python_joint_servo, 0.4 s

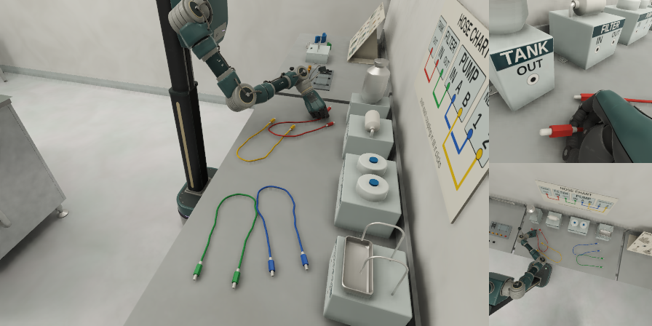R joints 36 8 -63 82 -11 -89 130, 597 35 -3, 46 25 -86, 47 -88 0, 0, tips 16 41 105, 20 50 108, 7 45 63, -10 43 56, -22 42 51. Torso joints 774. Base. Camera 622 -1171 687, -25 73 -64, 95 32 -2
arm.servo_j([0.636, 0.136, -1.100, 1.423, -0.198, -1.558, 2.275])
arm.gripper.move(0.000)
arm.move_thumb(0.016, 0.041, 0.105)
arm.move_index(0.020, 0.050, 0.108)
arm.move_middle(0.007, 0.045, 0.063)
arm.move_ring(-0.010, 0.043, 0.056)
arm.move_little(-0.022, 0.042, 0.051)
torso.move(0.774)
base.move(0.000, 0.000, 0.000)

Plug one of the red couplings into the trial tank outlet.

arm.servo_j([0.634, 0.136, -1.100, 1.424, -0.199, -1.557, 2.278])
arm.gripper.move(0.020)
arm.move_thumb(0.017, 0.023, 0.107)
arm.move_index(0.016, 0.074, 0.107)
arm.move_middle(0.006, 0.044, 0.075)
arm.move_ring(-0.010, 0.040, 0.067)
arm.move_little(-0.022, 0.040, 0.057)
